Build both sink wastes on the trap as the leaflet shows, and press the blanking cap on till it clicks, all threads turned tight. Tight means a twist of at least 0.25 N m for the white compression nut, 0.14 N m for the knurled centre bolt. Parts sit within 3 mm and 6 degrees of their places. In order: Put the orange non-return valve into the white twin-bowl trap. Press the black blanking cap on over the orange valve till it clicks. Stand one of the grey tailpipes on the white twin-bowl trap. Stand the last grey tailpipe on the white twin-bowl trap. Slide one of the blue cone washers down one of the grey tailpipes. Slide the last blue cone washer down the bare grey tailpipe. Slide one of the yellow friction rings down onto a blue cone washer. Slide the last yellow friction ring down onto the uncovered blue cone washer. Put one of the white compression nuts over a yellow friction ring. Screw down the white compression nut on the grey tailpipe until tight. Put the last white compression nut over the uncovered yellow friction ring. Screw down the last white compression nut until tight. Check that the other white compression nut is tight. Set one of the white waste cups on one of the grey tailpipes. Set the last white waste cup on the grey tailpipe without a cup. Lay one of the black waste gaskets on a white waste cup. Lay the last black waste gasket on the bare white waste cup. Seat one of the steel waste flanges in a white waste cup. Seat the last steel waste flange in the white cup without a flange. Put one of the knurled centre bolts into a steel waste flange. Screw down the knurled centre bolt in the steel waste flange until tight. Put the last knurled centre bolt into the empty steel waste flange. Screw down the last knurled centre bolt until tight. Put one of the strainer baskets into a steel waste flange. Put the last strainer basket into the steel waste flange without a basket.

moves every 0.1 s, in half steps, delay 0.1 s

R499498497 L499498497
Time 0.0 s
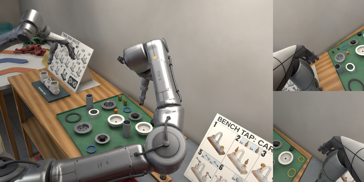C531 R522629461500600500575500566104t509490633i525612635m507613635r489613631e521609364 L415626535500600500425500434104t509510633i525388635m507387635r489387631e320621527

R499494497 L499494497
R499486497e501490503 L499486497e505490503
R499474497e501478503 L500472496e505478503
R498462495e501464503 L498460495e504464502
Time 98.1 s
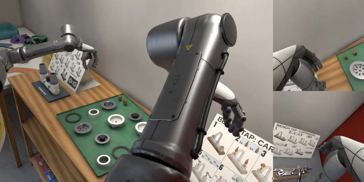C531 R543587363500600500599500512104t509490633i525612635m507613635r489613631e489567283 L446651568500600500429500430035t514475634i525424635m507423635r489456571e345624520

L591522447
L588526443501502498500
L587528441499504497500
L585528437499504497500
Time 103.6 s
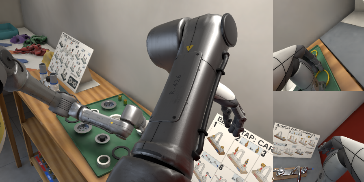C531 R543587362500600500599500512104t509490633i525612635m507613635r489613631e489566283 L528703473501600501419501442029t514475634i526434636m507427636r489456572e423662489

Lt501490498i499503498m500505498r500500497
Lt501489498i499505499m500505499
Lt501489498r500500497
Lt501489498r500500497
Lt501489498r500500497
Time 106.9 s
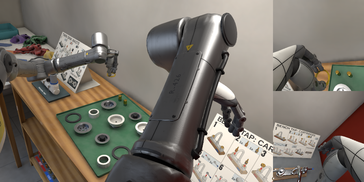C531 R543587363500600500599500512104t509490633i525612635m507613635r489613631e489566283 L473651558500600501471501404028t514474634i526433636m507428636r489454561e385636522

L418460567502482501500
L416462566502482501500
L415466563500482500500
L412472561499480502500e460478506
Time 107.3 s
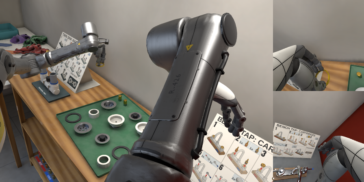C531 R543587363500600500599500512104t509490633i525612635m507613635r489613631e489566283 L456643573501600501484501401028t514474634i526433636m507428636r489454561e376632524

L409478562501480503500
L406488560502480501500
L405500557502482501500
L402508554502482501500
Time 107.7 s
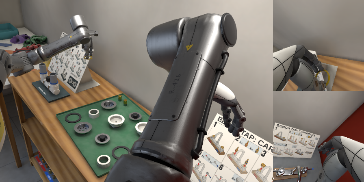C531 R543587363500600500599500512104t509490633i525612635m507613635r489613631e489566283 L437640586501600500498500400028t514474634i526433636m507428636r489454561e367629524

L401512551502482501500
L402516546502482501500e457502488
L400522545502482501500e457502488
L397526542502482501500e460506485
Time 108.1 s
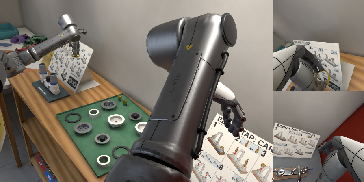C531 R543587363500600500599500512104t509490633i525612635m507613635r489613631e489566283 L417643597500600500511500401028t514474634i526433636m507428636r489454560e357630522

L397528537501482503500e463506484
L399528534502482501500
L398530533502484501500
L396530527502484501500
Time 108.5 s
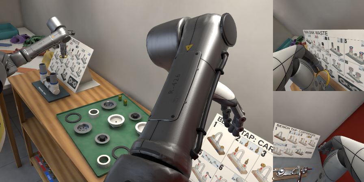C531 R543587363500600500599500512104t509490633i525612635m507613635r489613631e489567283 L395649606500600500523500403028t514474634i526433636m507428636r489454560e349631518

L393530524502484501500
L395528520502484501500e467502482
L399530518502484501500e467498484
L414526515502486501500
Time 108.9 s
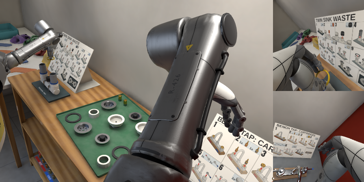C531 R543587363500600500599500512104t509490633i525612635m507613635r489613631e489567283 L374655611500600500534500406028t514474634i526433636m507428636r489454560e341633514

L431524510502490501500
L457524504502494501500
L478524499
L492514498500498500500
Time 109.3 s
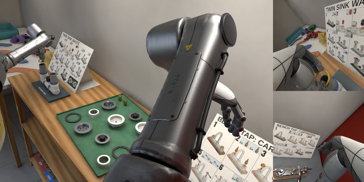C531 R543587363500600500599500512104t509490633i525612635m507613635r489613631e489567283 L361661614500600500540500408028t514474634i526433636m507428636r489454560e337633511

hold
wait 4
L497498496
hold
L497496496
